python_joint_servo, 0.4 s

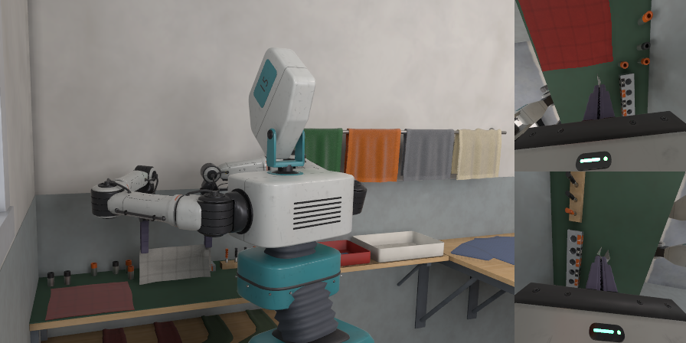R joints 104 9 -102 81 -79 82 -4, 495 -4 135, 9 -2 -100, -96 27 -9, 2. L joints 92 38 -86 83 -92 91 -60, 553 211 134, 9 -2 -100, 96 -27 9, 2. Torso joints 329. Base. Camera -940 840 609, 80 -59 -13, -59 -81 2
right.servo_j([1.823, 0.158, -1.786, 1.418, -1.387, 1.435, -0.074])
right.gripper.move(0.002)
left.servo_j([1.604, 0.662, -1.499, 1.451, -1.600, 1.587, -1.056])
left.gripper.move(0.002)
torso.move(0.329)
base.move(0.000, 0.000, 0.000)

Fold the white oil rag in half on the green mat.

right.servo_j([1.850, 0.158, -1.829, 1.534, -1.418, 1.379, 0.036])
right.gripper.move(0.000)
left.servo_j([1.580, 0.752, -1.499, 1.605, -1.632, 1.537, -0.993])
left.gripper.move(0.000)
torso.move(0.327)
